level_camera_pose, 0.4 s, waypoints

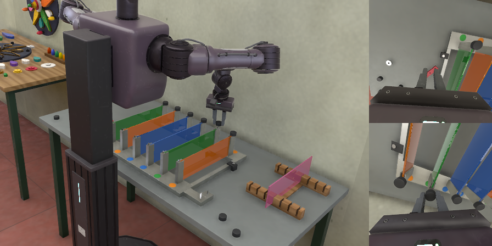R 192 747 1572, 5 99 13, -95 0 32, 26. L -202 710 1828, 0 100 0, 78 0 -63, 16. Base. Camera 891, 2 44 90, 100 -6 0
R548687643505599513405500532026 L450678707500600500578500437016 B500500500

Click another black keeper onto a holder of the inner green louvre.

R548688643505599513405500532000
